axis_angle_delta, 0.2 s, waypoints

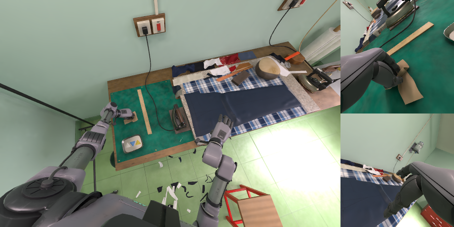R 466 -183 325, 53 -12 -84, 81 -22 55, 96, tips 15 -12 123, 26 105 124, 5 106 125, -16 106 122, -40 102 103. L 410 450 15, 0 0 -100, -65 76 0, 5, tips 15 -35 125, 21 -55 125, 5 -54 125, -11 -49 122, -29 -51 110. Base. Camera 213 18 963, 34 12 -93, 32 -95 0

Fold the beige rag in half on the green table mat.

right position: 0.0 -0.1 0.0; rotation: -0.80 0.61 -0.04 0.2
left position: -0.9 0.7 3.7; rotation: -0.29 0.20 -0.94 0.1; gripper: 0.1; thumb: 0.1 -1.2 -0.2; index: 0.0 0.7 -0.1; middle: 0.0 0.7 -0.1; ring: 0.1 0.2 0.0; little: 0.0 0.2 0.0
base: 0.0 0.0 0.0
